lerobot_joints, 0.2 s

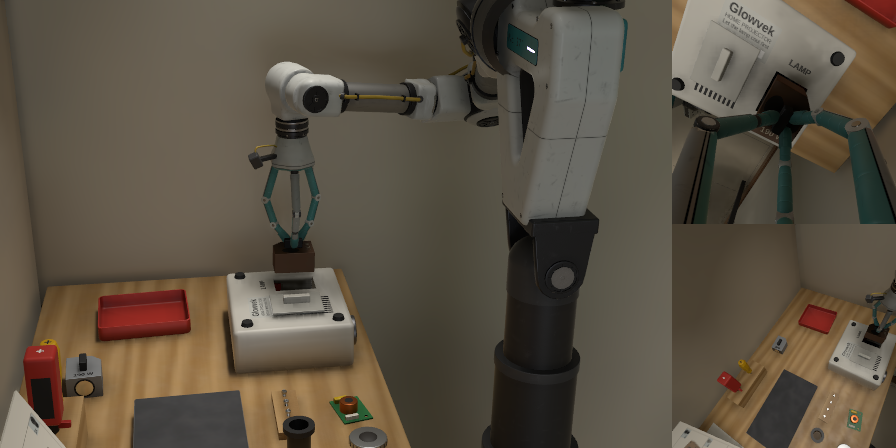R joints -31 54 23 128 58 -99 108, 300 -505 174, 0 0 -100, 0 -100 0, 11, tips 0 -12 200, 9 7 199, -10 7 200. Torso joints 503. Base. Camera 479 1211 888, -14 -92 -37, -99 15 0
{"j1.pos": -31.1, "j2.pos": 53.8, "j3.pos": 23.3, "j4.pos": 127.7, "j5.pos": 57.7, "j6.pos": -98.5, "j7.pos": 107.9, "grip.pos": 6, "thumb_x.pos": 0.0, "thumb_y.pos": -11.8, "thumb_z.pos": 200.1, "index_x.pos": 9.3, "index_y.pos": 7.2, "index_z.pos": 199.3, "middle_x.pos": -9.6, "middle_y.pos": 7.3, "middle_z.pos": 200.0, "t1.pos": 502.5, "forward.pos": 0.0, "left.pos": 0.0, "turn_left.pos": 0.0}

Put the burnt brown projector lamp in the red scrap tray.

{"j1.pos": -27.3, "j2.pos": 56.8, "j3.pos": 19.4, "j4.pos": 124.8, "j5.pos": 59.1, "j6.pos": -97.2, "j7.pos": 105.6, "grip.pos": 0, "thumb_x.pos": 0.0, "thumb_y.pos": 10.7, "thumb_z.pos": 191.3, "index_x.pos": 0.5, "index_y.pos": -7.6, "index_z.pos": 193.4, "middle_x.pos": -0.3, "middle_y.pos": -7.6, "middle_z.pos": 194.5, "t1.pos": 502.6, "forward.pos": 0.0, "left.pos": 0.1, "turn_left.pos": 0.0}
